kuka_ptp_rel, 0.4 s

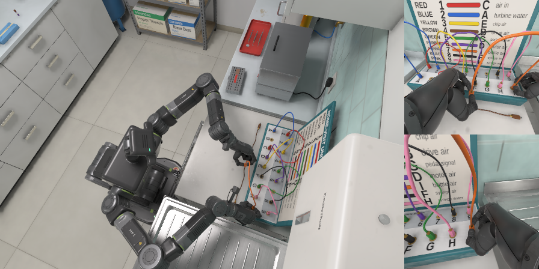R joints 128 25 -102 92 -118 57 -63, 679 0 76, 28 55 -79, 91 -41 3, 2, tips 16 35 106, 19 58 108, 7 45 62, -10 43 55, -22 42 51. L joints 135 53 -93 114 72 -69 105, 588 153 139, 29 -52 -81, -90 -44 -3, 2, tips 17 -34 106, 19 -58 108, 6 -45 62, -10 -43 56, -22 -42 51. Torso joints 112. Base. Camera 594 -217 1222, -21 38 -90, 93 36 -7

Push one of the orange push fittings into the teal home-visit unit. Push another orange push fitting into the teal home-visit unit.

R: PTP_REL {A1 -0.48, A2 0.05, A3 -0.19, A4 0.22, A5 -0.71, A6 -0.21, A7 0.48}
R: GRIP(0.0)
L: PTP_REL {A1 0.00, A2 -0.02, A3 0.00, A4 -0.05, A5 0.01, A6 0.01, A7 -0.03}
L: GRIP(0.2)
